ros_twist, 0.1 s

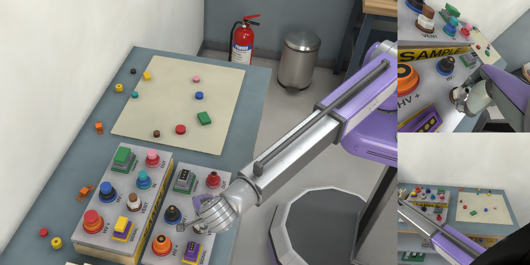R 457 608 52, 0 1 -100, 55 -84 -1, 10, tips 15 25 122, 16 68 123, 7 33 70, -8 29 64, -17 31 57. Base. Camera 230 1204 1086, 25 -64 -72, -93 -38 1

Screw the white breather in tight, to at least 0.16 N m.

twist: {linear: {x: 0.000, y: 0.000, z: 0.000}, angular: {x: -0.01, y: -0.03, z: -0.40}}
gripper: {position: 0.010}
thumb: {thumb_x: 0.000, thumb_y: 0.000, thumb_z: 0.000}
index: {index_x: 0.000, index_y: 0.000, index_z: 0.000}
middle: {middle_x: 0.000, middle_y: 0.000, middle_z: 0.000}
ring: {ring_x: 0.000, ring_y: 0.000, ring_z: 0.000}
little: {little_x: -0.002, little_y: 0.008, little_z: 0.009}
cmd_vel: {linear: {x: 0.000, y: 0.000}, angular: {z: 0.00}}
